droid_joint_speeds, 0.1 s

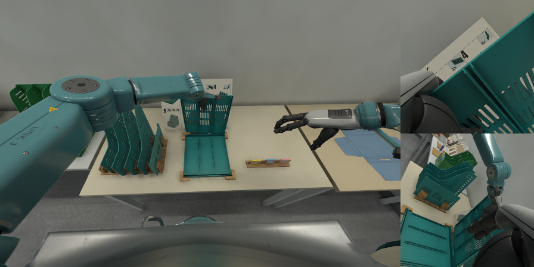R joints -5 60 25 127 99 -78 -34, 348 -309 340, 10 15 -98, 48 86 18, 96, tips 15 -12 123, 21 106 124, 4 106 125. L joints 88 2 -103 60 56 -50 71, 617 -40 233, 2 -12 -99, -99 11 -3, 0, tips 16 -36 124, 22 -49 125, 4 -50 125. Torso joints 383. Base. Camera 119 -3 681, 60 -2 -80, -4 -100 0

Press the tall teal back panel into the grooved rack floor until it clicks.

[0.00, 0.00, 0.00, 0.00, 0.00, 0.00, 0.00, 0.00, 0.000, 0.000, 0.000, 0.000, 0.000, 0.000, 0.000, 0.000, 0.000, 0.00, -0.08, 0.01, -0.04, -0.04, -0.19, 0.22, 1.00, 0.000, 0.000, 0.000, 0.000, 0.000, 0.000, 0.000, 0.000, 0.000, 0.000, 0.000, 0.000, 0.00]
